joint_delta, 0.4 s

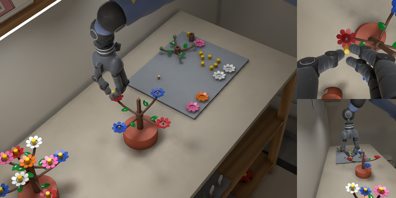R joints 117 2 -124 69 -70 38 -18, 903 64 196, -3 0 -100, -99 13 3, 5, tips 0 -16 176, 15 14 178, -15 10 177. Torso joints 551. Base. Camera 307 1153 1390, 27 -65 -71, -93 -36 -3

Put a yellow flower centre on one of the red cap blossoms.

R494520501522507483503497t500501500i500498499m500501500 B500500500
